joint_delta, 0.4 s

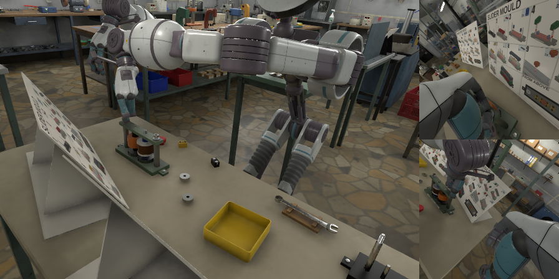R joints 15 78 43 116 90 -81 -1, 572 -531 203, 0 0 -100, 94 34 0, 45, tips 21 26 153, 30 91 154, 6 91 155. L joints 134 -7 -98 80 82 -115 146, 686 -227 115, 0 0 -100, -45 -90 0, 0, tips 24 -45 132, 27 -72 136, 9 -56 79. Torso joints 347. Base. Camera 1152 532 514, -67 -57 -47, -67 74 7

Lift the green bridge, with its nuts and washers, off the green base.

R500500500500500500500499t500500500i500500500m500499500 L500499499499500500499502t500504500i500497500m500501500
